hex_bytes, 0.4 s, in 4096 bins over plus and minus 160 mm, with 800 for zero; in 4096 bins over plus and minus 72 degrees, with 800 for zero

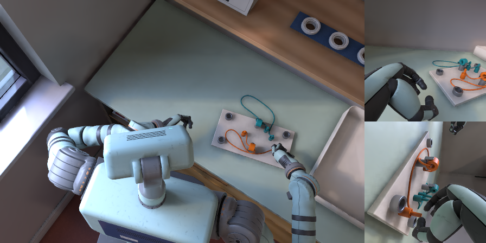R 369 1285 338, 40 71 58, -78 -7 62, 8, tips 14 25 90, 15 54 91, 6 37 62. L 34 1265 398, 73 62 -30, -37 0 -93, 8, tips 15 -25 90, 15 -54 92, 6 -36 62. Base. Camera 1342, 1 95 33, 100 -1 0

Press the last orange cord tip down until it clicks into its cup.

7A1704803800800800E64800800800800800800800800800800800800800800800E76800800800800800800800800800800800800
